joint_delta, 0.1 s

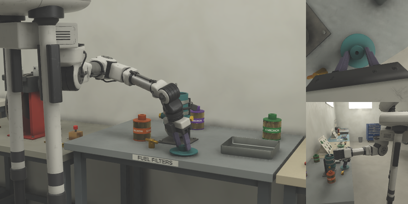R joints -42 91 104 127 -63 -77 -87, 667 -130 34, 32 0 -95, -3 -100 -1, 48. Torso joints 605. Base. Camera -427 -1352 466, 60 78 -16, 79 -61 0

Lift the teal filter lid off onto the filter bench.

R501501500500500499500510 B500500500
